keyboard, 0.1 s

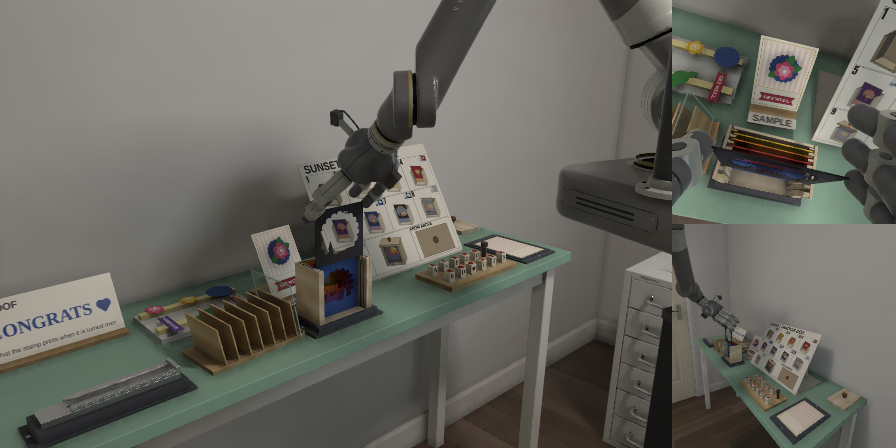R 0 291 1130, -43 72 55, 65 -17 74, 104, tips 0 -69 176, 30 58 178, 0 58 178, -30 65 178. Camera 538, 0 29 96, 100 1 0

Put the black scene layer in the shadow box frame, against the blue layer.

> f4 x15
